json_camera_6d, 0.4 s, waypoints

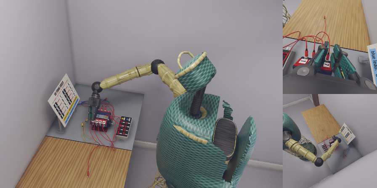R -368 176 1854, -16 98 -6, -98 -15 15, 17. Base. Camera 1534, 8 -76 -65
{"arm": {"position": [-0.368, 0.176, 1.854], "rotation": [-0.140, -0.087, -0.986, -0.977, -0.152, 0.152], "gripper": 0.017}, "base": [0.000, 0.000, 0.000]}

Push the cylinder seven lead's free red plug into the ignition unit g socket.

{"arm": {"position": [-0.362, 0.164, 1.798], "rotation": [-0.611, -0.039, -0.791, -0.776, -0.169, 0.608], "gripper": 0.021}, "base": [0.000, 0.000, 0.000]}
